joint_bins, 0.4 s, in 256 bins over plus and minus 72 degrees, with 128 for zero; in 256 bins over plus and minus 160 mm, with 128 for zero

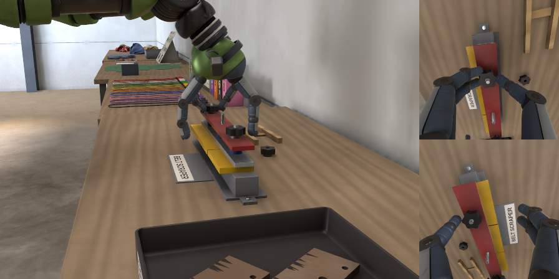R joints -15 -11 103 -18 -56 -152, 452 -149 103, 0 0 -100, -99 13 0, 100, tips 0 -59 146, 12 58 147, -12 58 147. L joints -22 -4 97 -9 -53 -167, 482 73 105, 0 0 -100, 98 -19 0, 23, tips 0 20 143, 12 -19 145, -12 -21 145. Torso joints 834. Base. Camera 307 -892 280, 16 95 -25, 98 -17 -1

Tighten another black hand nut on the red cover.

128 128 128 128 128 128 202 128 128 128 128 128 128 128 128 128 125 129 127 115 124 149 67 128 138 130 128 120 129 128 118 130 128 128 128 128
